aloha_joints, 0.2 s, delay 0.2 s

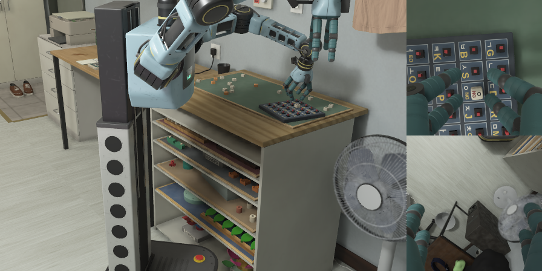R joints 146 31 -128 69 -47 104 118, 493 -240 397, 0 0 -100, 0 100 0, 112, tips 19 -66 131, 19 66 131, -19 66 131, -19 -66 131. L joints 105 57 -119 88 -93 91 57, 478 414 76, -16 31 -94, 88 47 1, 28, tips 19 22 131, 19 -22 131, -19 -22 131, -19 21 133. Torso joints 643. Base. Camera 378 -1387 636, -14 91 -39, 99 15 1
[1.839, 1.002, -2.080, 1.538, -1.621, 1.591, 0.992, 0.25, 0.019, 0.022, 0.131, 0.019, -0.022, 0.131, -0.019, -0.022, 0.131, -0.019, 0.021, 0.133, 2.543, 0.539, -2.227, 1.203, -0.816, 1.820, 2.054, 1.00, 0.019, -0.066, 0.131, 0.019, 0.066, 0.131, -0.019, 0.066, 0.131, -0.019, -0.066, 0.131, 0.643, 0.000, 0.000, 0.000]

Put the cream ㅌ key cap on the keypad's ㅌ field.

[1.768, 0.820, -2.083, 1.178, -1.758, 1.419, 0.346, 0.25, 0.019, 0.023, 0.131, 0.019, -0.023, 0.131, -0.019, -0.022, 0.131, -0.019, 0.022, 0.131, 2.544, 0.540, -2.227, 1.206, -0.816, 1.819, 2.055, 1.00, 0.019, -0.066, 0.131, 0.019, 0.066, 0.131, -0.019, 0.066, 0.131, -0.019, -0.066, 0.131, 0.643, 0.000, 0.000, 0.000]
